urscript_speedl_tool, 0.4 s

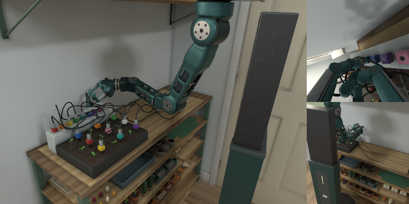R -311 446 980, -75 55 -38, 66 69 -31, 14, tips 0 -1 150, -19 -11 99, -20 11 153. Base. Camera 1476, 1 41 91, 100 -3 0

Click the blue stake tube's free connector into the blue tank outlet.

speedl(in_tool([0.032, 0.021, 0.017, 0.00, 0.00, 0.00]), a=5)
rq_move(232)
set_thumb([0.000, 0.000, 0.000])
set_index([0.000, 0.000, 0.000])
set_middle([0.000, 0.000, 0.000])
set_base([0.000, 0.000, 0.000])
